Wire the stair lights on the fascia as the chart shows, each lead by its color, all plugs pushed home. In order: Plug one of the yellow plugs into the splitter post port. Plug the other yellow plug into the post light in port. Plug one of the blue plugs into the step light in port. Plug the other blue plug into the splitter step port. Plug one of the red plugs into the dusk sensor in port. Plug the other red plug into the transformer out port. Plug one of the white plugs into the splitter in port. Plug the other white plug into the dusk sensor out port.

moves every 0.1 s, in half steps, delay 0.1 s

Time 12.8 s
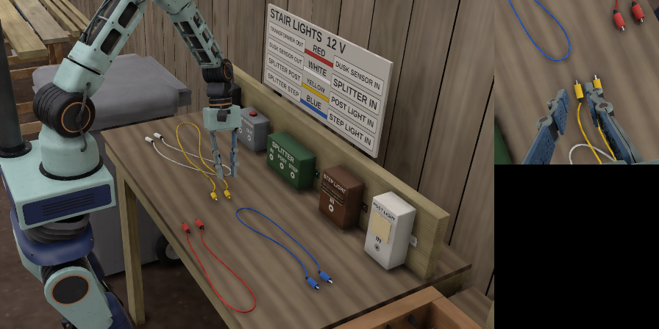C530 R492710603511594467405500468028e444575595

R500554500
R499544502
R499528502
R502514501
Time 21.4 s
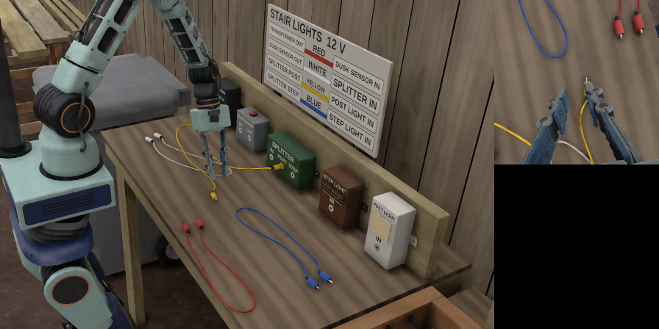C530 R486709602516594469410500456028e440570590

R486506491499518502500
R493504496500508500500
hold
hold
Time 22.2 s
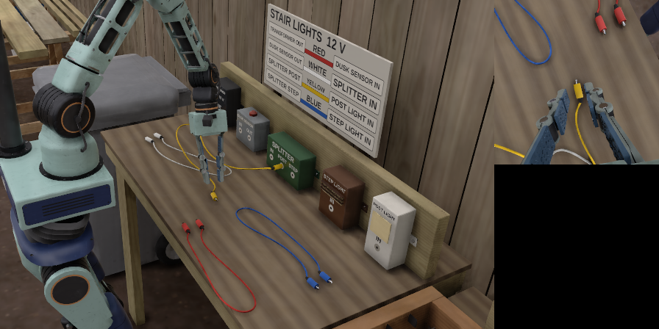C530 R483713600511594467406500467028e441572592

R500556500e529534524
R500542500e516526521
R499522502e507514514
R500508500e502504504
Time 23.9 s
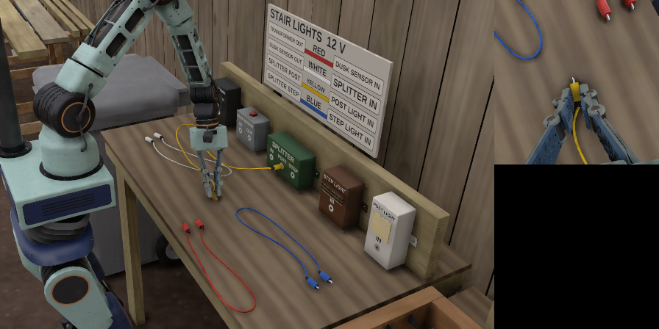C530 R483723600511594468406500467012e447580598

R540448463500476500500
R562448447500464500500
R576464433500456500500
R584484426500452500500
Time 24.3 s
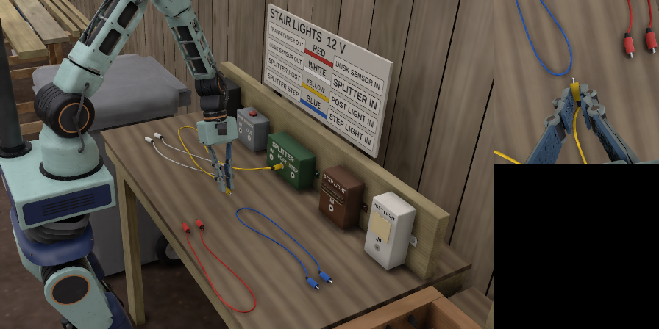C530 R494713591518594471415500447012e445572588

R588492425500450500500
R586494423498450499500
R586494423498450499500
R585494425500450500500
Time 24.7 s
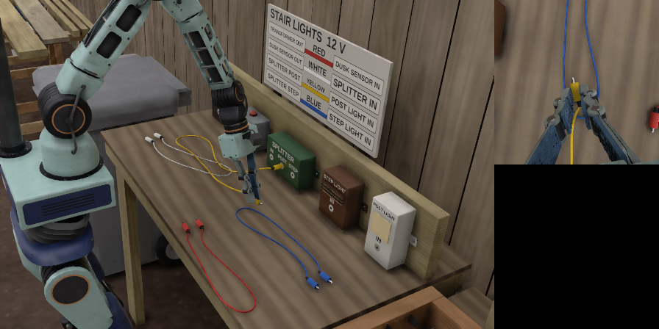C530 R513711574527594479441499419012e451570576

R588492425501448498500e537508396
R588492422501448498500e535516376
R586494423501450498500
R588494425501450498500
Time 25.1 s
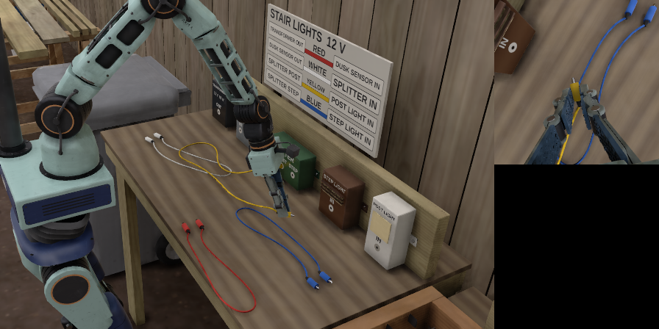C530 R532709557533594491476499403012e459573553

R588492422501450498500
R588494422501450498500
R591498424501450498500
R591504427500450497500
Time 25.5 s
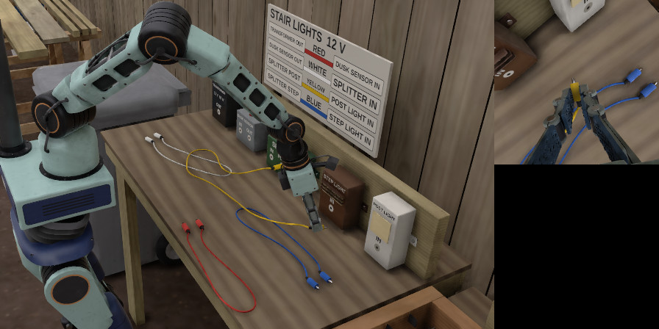C530 R551708540533594504515499401012e463585522

R582512438500456497500
R573516452500462497500e525602451
R554516469500474497500
R532514483500484497500
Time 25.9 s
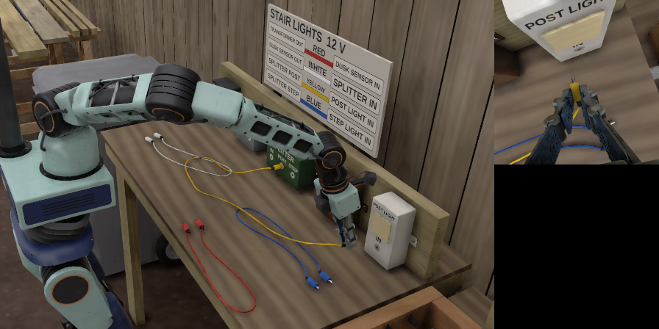C530 R568711528529594515545501411012e469608504

R515506494
hold
R500498500498500499500
hold
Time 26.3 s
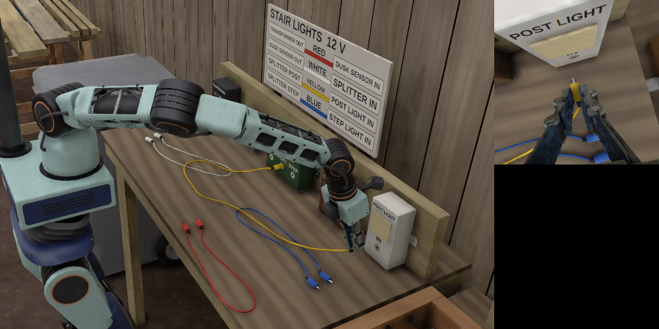C530 R571712527530594517549500413012e471614503

R500500500
hold
R506504499
R516510500
R524516502
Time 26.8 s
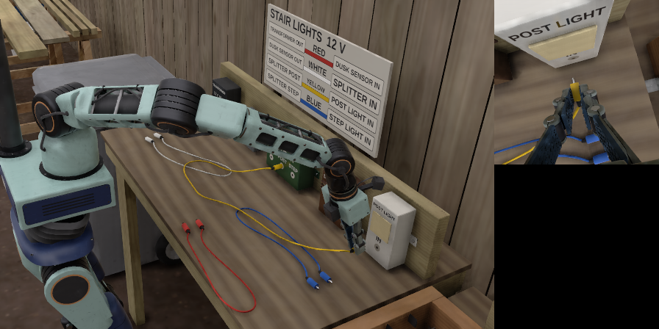C530 R572712527530594517549500413012e471614503

R529514506
R526510506
R522504508
R516500508
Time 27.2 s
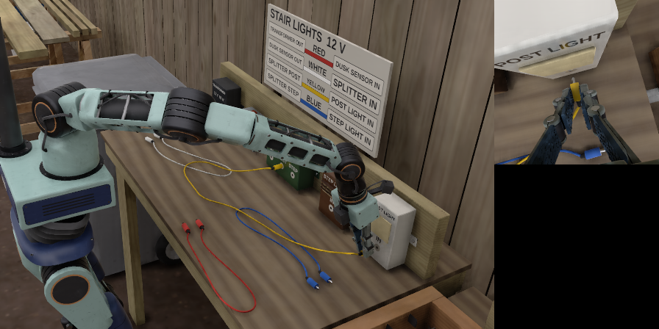C530 R578715528530594517550500413012e475620507

R516498508
R516498508
R514500511
R517500514
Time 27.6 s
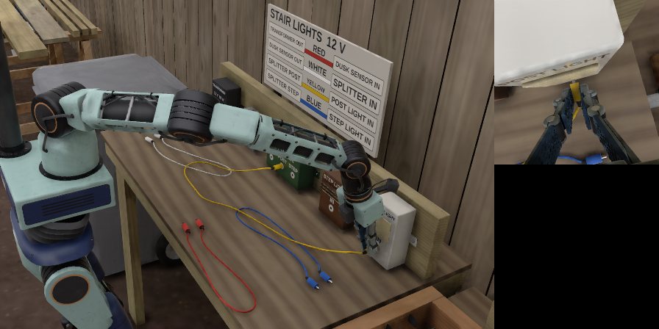C530 R581714530529594516549500413012e478623510

R519500515
R520500516
R520500516
hold
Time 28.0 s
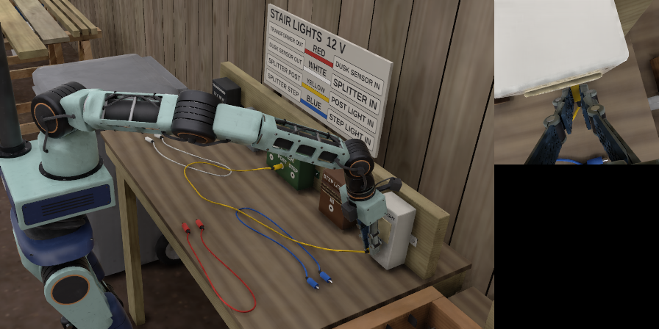C530 R582714530528595515549500413012e479624512

R517500514
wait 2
R509500508
R505500504504500495515
R503500503
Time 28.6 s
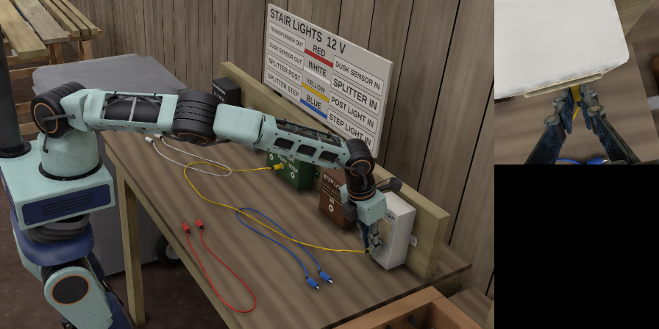C530 R582714530528595516549500413012e479624512

hold
hold
hold
hold
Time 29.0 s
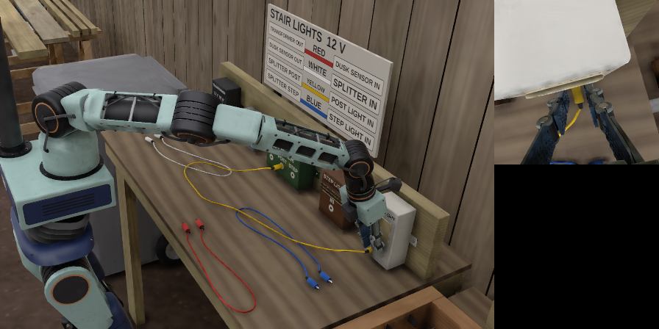C530 R583714531529594517549500413028e479624512

hold
R486480491
R471460484500502500500
R459450477500516500500
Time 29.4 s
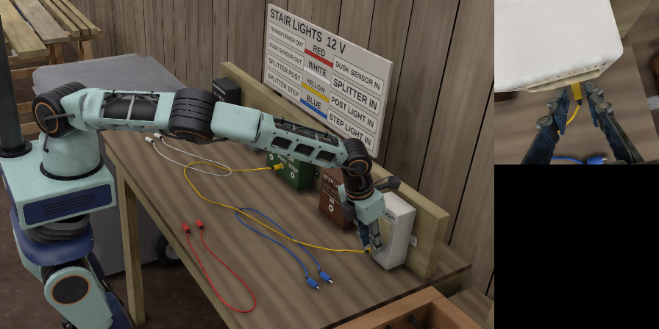C530 R581711529530594517549500413028e478622510

R451454475500532500500e453420475
R452470476500546500500
R458488479502554501500
R466500485502556501500
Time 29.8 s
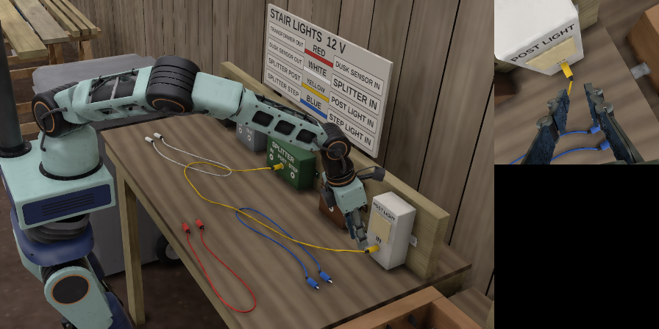C530 R570704524534594508523499403028e469605506

R469504487500556503500
R469506487500558503500
R472508487499558502500
R473512488499560502500e510476557
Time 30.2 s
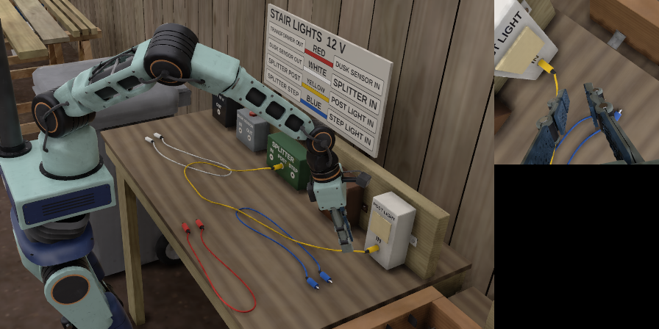C530 R563705521534594493480500402028e467593515

R474514491500560500500
R476514491500560500500
R478514492499558502500
R481514492499552502500
